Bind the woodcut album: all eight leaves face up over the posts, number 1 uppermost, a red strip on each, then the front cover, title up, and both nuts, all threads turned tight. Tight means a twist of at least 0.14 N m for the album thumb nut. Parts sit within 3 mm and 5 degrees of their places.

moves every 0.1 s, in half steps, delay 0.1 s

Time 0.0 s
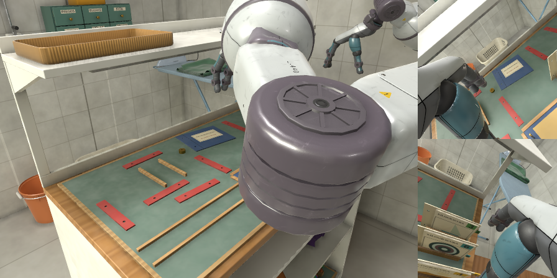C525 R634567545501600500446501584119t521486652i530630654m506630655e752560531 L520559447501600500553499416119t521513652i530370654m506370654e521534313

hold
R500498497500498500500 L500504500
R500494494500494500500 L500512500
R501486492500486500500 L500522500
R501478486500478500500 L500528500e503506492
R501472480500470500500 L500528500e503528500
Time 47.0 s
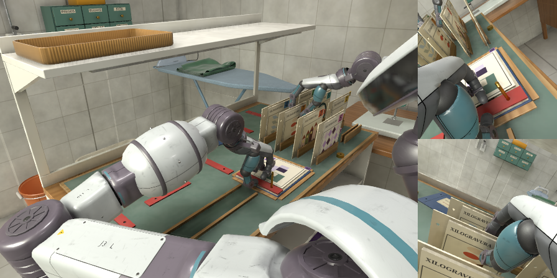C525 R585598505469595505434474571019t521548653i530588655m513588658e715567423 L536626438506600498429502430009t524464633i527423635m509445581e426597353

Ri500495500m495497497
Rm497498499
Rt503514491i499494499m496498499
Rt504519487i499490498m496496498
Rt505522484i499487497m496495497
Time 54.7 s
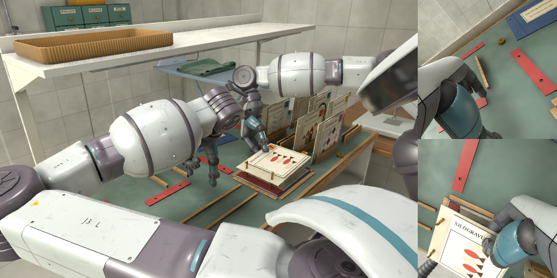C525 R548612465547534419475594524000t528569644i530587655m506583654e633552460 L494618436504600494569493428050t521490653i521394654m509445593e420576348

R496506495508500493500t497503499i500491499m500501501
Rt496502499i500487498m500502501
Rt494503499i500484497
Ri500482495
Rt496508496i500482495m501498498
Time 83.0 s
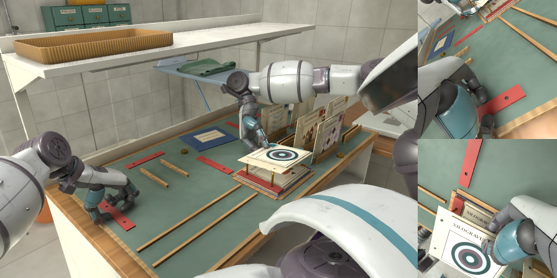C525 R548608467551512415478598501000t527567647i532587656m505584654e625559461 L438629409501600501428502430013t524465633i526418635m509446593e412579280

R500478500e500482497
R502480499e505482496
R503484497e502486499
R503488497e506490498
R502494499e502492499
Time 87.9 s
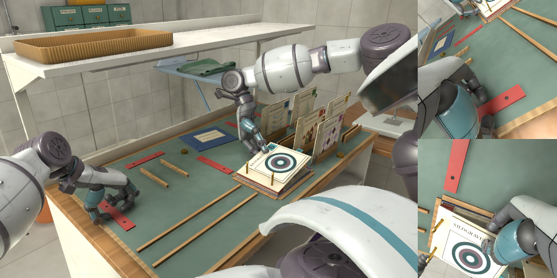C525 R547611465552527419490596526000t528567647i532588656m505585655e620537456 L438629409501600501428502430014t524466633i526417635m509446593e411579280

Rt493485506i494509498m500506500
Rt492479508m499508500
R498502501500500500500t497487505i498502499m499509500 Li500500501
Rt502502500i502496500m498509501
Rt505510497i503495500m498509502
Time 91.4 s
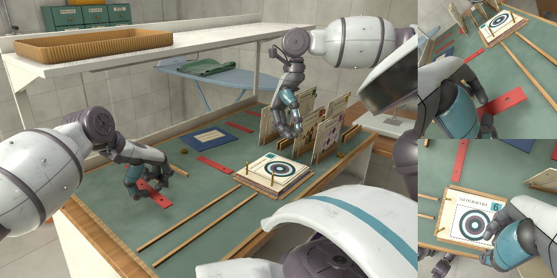C525 R569587456523569431461571559020t522548653i530590654m506588655e679537444 L468616417502600500428501431009t524464633i527423635m509445581e410579298

R567430521527496522500e582532463 L600482532499500498500
R568444529527494522500e576530460 L600482532
R564454534527494522500e574538460 L600484532
R562466534527494522500e572544458 L601482531500500497500
R557476535527494522500e567536455 L601482531
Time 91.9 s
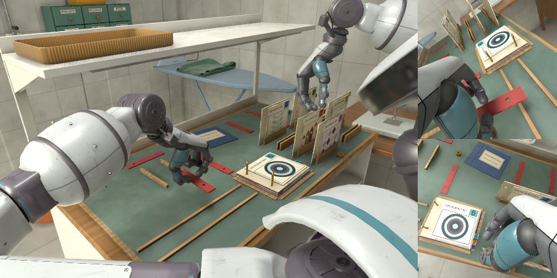C525 R585572463509588453446544572020t522548653i530590654m506588655e700547433 L494612425502600499428501430009t524464634i527423635m509445581e412579319

R553488536528494523500 L601482531
R549500534528494523500 L601484531499502498500
R545512533528494523500 L601484531
R540520531528496523500 L599484531500500497500
R541526528528496523500 L592488529e536488583
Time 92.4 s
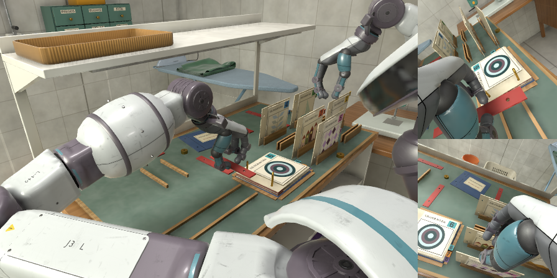C525 R598571474491597477436512576020t522548653i530590654m506588655e717558419 L521607434503600498428501431009t524464634i527423635m509445581e419578345

R541530520528494523500 L582494524e536486575
R540534513528494523500 L561504518
R539538508525496523500 L539514511
R531540505520498517500 L517516504499500498500
R521538503515498511500 L504512502
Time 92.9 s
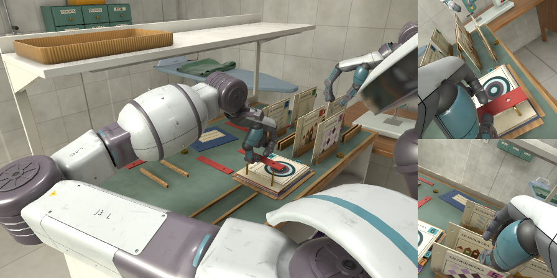C525 R607579479474596499434483573020t522548653i530590654m506588655e730567403 L538607439504600498428501431009t524464634i527423635m509445581e425577357

R510532502 L498508501
R504522502 L498504501502500499500
R501510502
hold
hold
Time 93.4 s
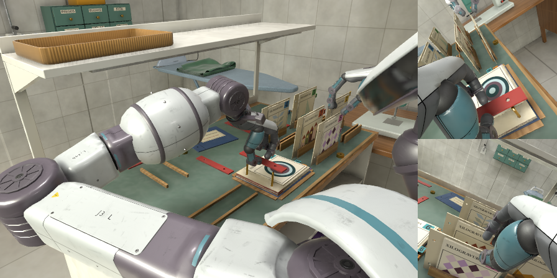C525 R609586480469595505434475571020t522548653i530590654m506588655e734571395 L538609439505600498428502431009t524464634i527423635m509445581e425578358

hold
R498504501501500502500 L499502498
R498510501 L497504497
R498520501 L493508495498498501500
R498526501 L493510495497498500500
R498532501 L493514495497498500500
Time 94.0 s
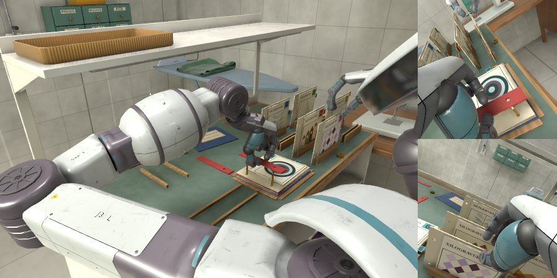C525 R609588480468595506434474571020t522548653i530590654m506588655e734571395 L538610438504600497428501430009t524464634i527423635m509445581e425578357

R500534500 L496514495
R500532500 L499512498
R502528499 L500510500
R500518500 L500508500
R500512500
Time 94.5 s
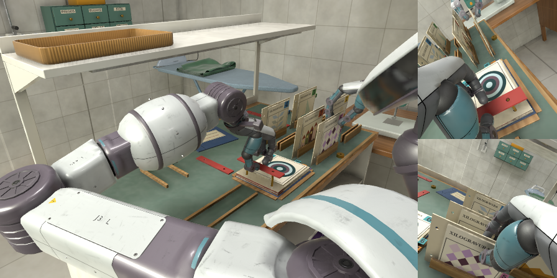C525 R609597480468595505434474571020t522548653i530590654m506588655e735572393 L537614437504600496429500430009t524464634i527423635m509445581e424580355

hold
hold
hold
L500504500
L500508500
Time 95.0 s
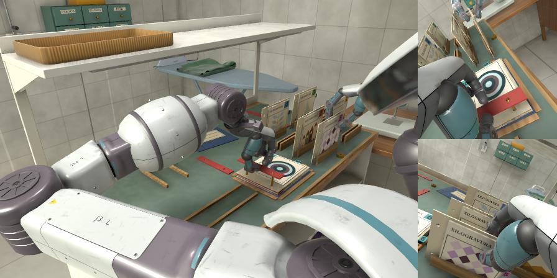C525 R609598480468595505434474571020t522548653i530590654m506588655e735572393 L537614437504600496429500430009t524464634i527423635m509445581e424580355

L500514500
L500520500
L500526500e499508496
L500528500502498499500e496508493
L500526500
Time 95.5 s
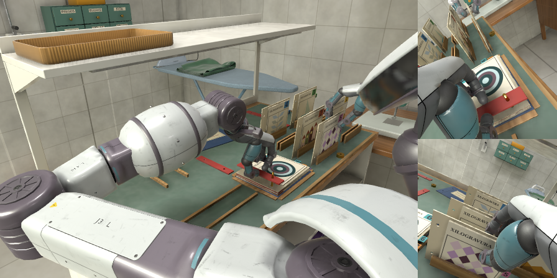C525 R609598480468595505434474571020t522548653i530590654m506588655e735572393 L537620438505600496429501429009t524464634i527423635m509445581e424583355

L500524500
L498516501
L500512500
hold
hold
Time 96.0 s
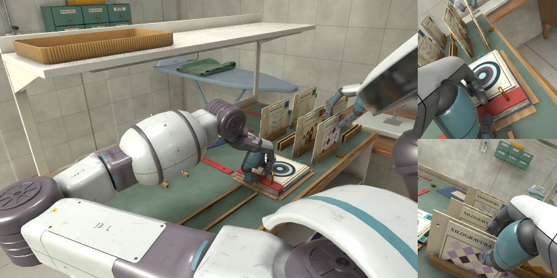C525 R609598480468595505434474571020t522548653i530590654m506588655e735572393 L537623438505600497429501429009t524464634i527424635m509445581e424585354

hold
Rt505522490i500492500m500495500
hold
Rm500496500 Lt502496498i500503499
Rt502512494i499495500
Rt503516490i499492499m500497499
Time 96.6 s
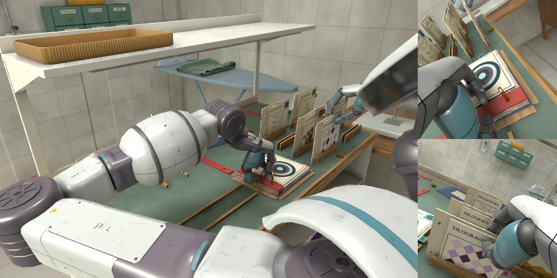C525 R609598480468595505434474571001t525564646i530586655m506585655e735572393 L537623437505600497429501429009t525464634i527424635m509445581e424585354

Rt504521487i499489499m500496499
Rt505523484i499485497m500495498
Rt505525482i499482495m501493497
Rt504525483i500482495m501491496
hold
hold
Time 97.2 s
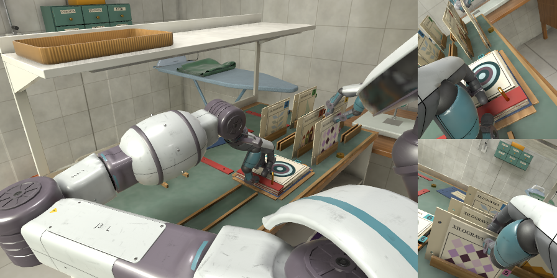C525 R609598480468595506434474571000t526569644i530587656m506586655e735572393 L537623437505600497429501429009t525464633i527424635m509445581e424585354

R500492500 Lt500498499i500502499
R500484500t500502499i500492498m499495500 Lt499500500i500501500
R499468498499500498500t500501501i500489497m499493500 Lt500501500i500499500
R496456498495500497500i500487496m499491499
R487450498491500492500t500504500i500484496m500490498 L498498501t501502500i500498500
R476448494487500488500t500509497i499482495m501491496 L498490501t500502500i499497500
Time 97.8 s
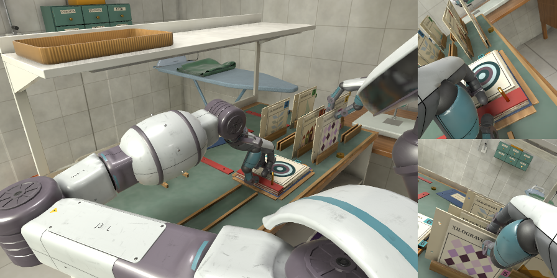C525 R609590480470595503434476571000t526564647i530585655m505584656e733570397 L537623437505600497429501429010t525465633i527423635m509445581e424585354

R464456489479498482500t500514493m501492495 L500474500t500502500i499495500m500500502
R456464486475498477500e445458583 L499460498t499500500m500501507
R450472482473498476500e439452582 L493444495500498500500m500500507
R448478477472500474500t501513493i501497499m501502500e435452581 L484434488501496502500m500500508
R448488471471500473500i501496499m501504501e428456579 L468444472501494502500m500500506
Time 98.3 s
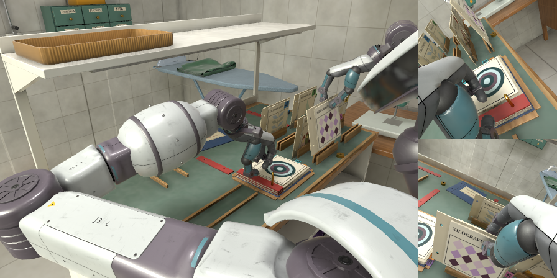C525 R600581476485598486431500572000t526564648i529584655m505582654e723563413 L536615437505600497430501429014t524467633i526418635m509446586e424581354

R444490469472498474500i502493498m502504501e426454573 L450454461501490502500i500500501
R443498465472498474500i501487497 L433472447500488503500
R443500465472498474500t501509495i500484497m500497500 L423482440501486504500m500500501
R444510464472498474500i498484496m499492498 L419490435501484504500e463490391
R445514461472498474500e423470552 L421490437501484504500e468484384
